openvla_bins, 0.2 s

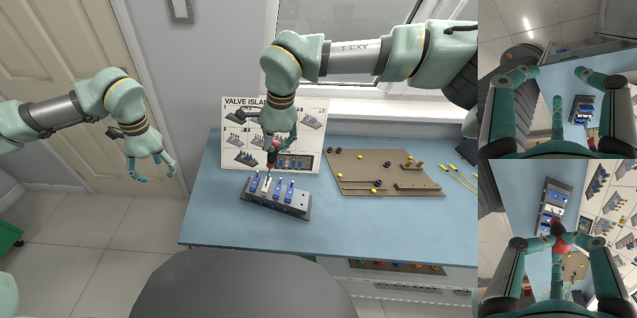R 98 -36 530, 5 61 79, 53 -69 50, 12, tips 0 -10 142, 13 7 144, -15 7 144. L -239 32 542, 0 69 72, -24 -70 67, 63, tips 0 39 147, 34 -20 147, -34 -20 146. Base. Head 5 46. Camera 1392, 0 -70 -72

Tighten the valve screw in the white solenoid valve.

128 127 129 128 185 187 0 128 127 128 128 128 128 127 128 128 128 128 128 128 128 128 113 128 128 128 128 128 128 128 128 128 128 128 128 128 128
